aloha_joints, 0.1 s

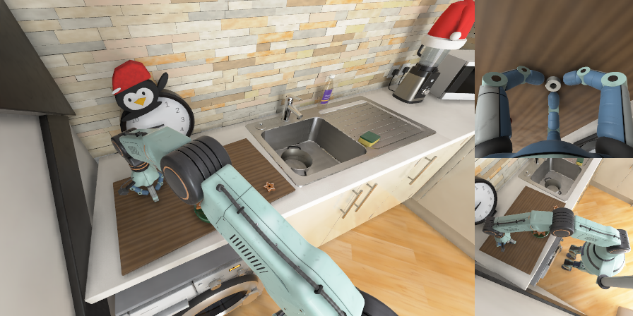R joints -20 54 53 -3 66 16, 612 229 919, -1 0 -100, 100 9 -1, 32, tips 0 -24 133, 21 12 133, -20 11 132. Torso joints 282. Base. Camera 45 170 1539, 64 -36 -68, -49 -87 0
[-0.350, 0.943, 0.923, -0.045, 1.160, 0.272, 0.22, 0.000, -0.024, 0.133, 0.021, 0.012, 0.133, -0.020, 0.011, 0.132, 0.282, 0.000, 0.000, 0.000]

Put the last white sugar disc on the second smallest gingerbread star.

[-0.350, 0.942, 0.923, -0.045, 1.160, 0.272, 0.16, 0.000, -0.019, 0.133, 0.017, 0.009, 0.133, -0.016, 0.009, 0.132, 0.282, 0.000, 0.000, 0.000]
